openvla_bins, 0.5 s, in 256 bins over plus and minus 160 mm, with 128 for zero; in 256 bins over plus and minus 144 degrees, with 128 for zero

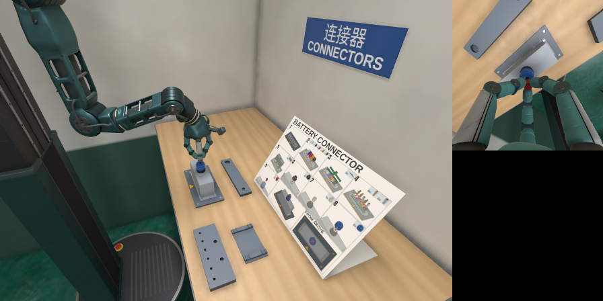R -96 20 835, 2 83 56, -76 38 -52, 10, tips 0 -12 152, 12 7 152, -12 7 152. Base. Camera 1432, -2 -83 -56

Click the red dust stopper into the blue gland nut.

127 129 129 128 128 128 0 128 128 128 128 128 128 128 128 128 128 128 128
